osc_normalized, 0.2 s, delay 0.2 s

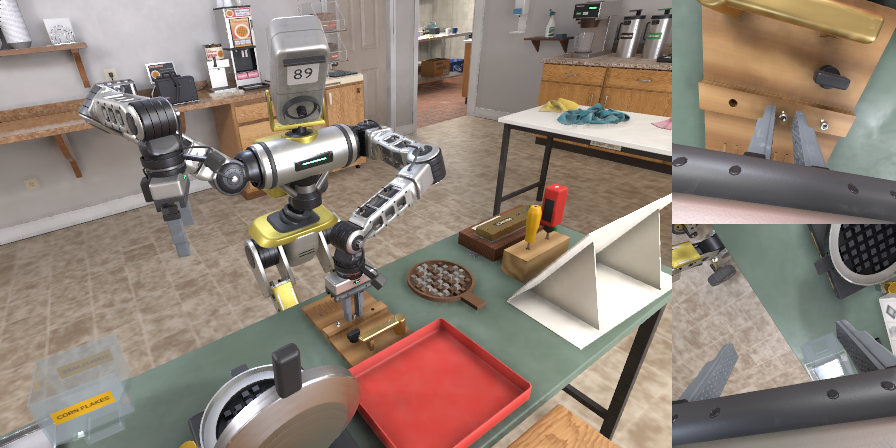R 330 -392 335, 0 0 -100, 96 -29 0, 110. L 402 -89 38, 0 0 -100, 0 -100 0, 20. Base. Camera 1025 -470 671, -77 44 -47, 53 85 -8

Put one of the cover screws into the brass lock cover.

[0.000, 0.000, 0.000, 0.000, 0.000, 0.000, -1.00, 0.001, 0.006, 0.027, 0.000, 0.000, 0.000, 1.00, 0.000, 0.000, 0.000]
